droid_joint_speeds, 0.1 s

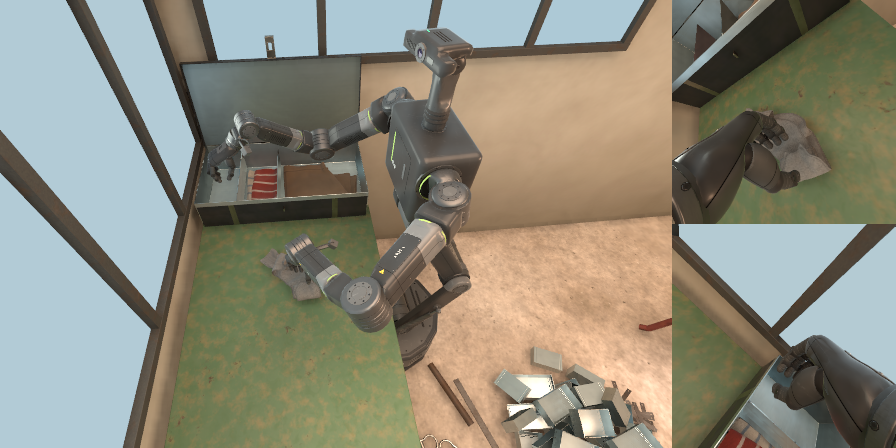R joints 51 16 -17 81 23 -85 8, 630 -210 1064, 7 1 -100, 99 14 7, 17, tips 15 31 124, 21 63 125, 4 63 125, -13 63 122, -27 65 110. L joints 77 41 -104 104 81 -50 -19, 387 122 888, -4 27 -96, -13 95 27, 50, tips 15 -14 125, 21 -79 126, 4 -79 126, -13 -80 122, -27 -81 110. Torso joints 394. Base. Camera 392 777 1933, -10 -63 -77, -99 16 0

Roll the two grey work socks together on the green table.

[0.00, 0.00, 0.00, 0.00, 0.00, 0.00, 0.00, 0.82, 0.000, 0.000, 0.000, 0.000, 0.000, 0.000, 0.000, 0.000, 0.000, 0.000, 0.000, 0.000, 0.000, 0.000, 0.000, -0.32, 0.59, 0.27, 0.00, 0.75, 0.53, -1.07, 0.48, 0.000, 0.000, 0.000, 0.000, 0.000, 0.000, 0.000, 0.000, 0.000, 0.000, 0.000, 0.000, 0.000, 0.000, 0.000, 0.000, 0.000, 0.000, 0.00]
